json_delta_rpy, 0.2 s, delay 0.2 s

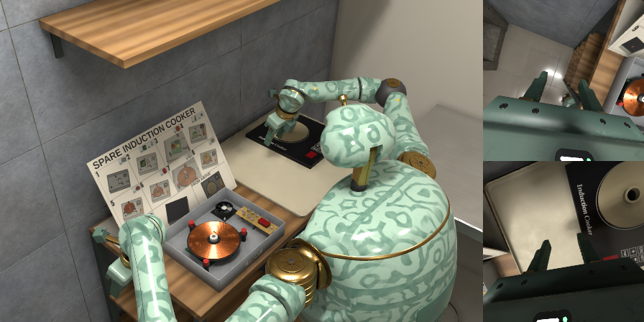R 596 -271 95, 31 2 -95, 0 -100 -2, 50. L 399 456 159, 37 7 -93, 19 -98 1, 59. Base. Camera -297 812 1079, 55 -57 -61, -71 -70 1

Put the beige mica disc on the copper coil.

{"right": {"position": {"x": 16.5, "y": -45.0, "z": -4.9}, "rotation": {"roll": -0.3, "pitch": -0.4, "yaw": -5.0}}, "left": {"position": {"x": 0.2, "y": -0.3, "z": -0.4}}}
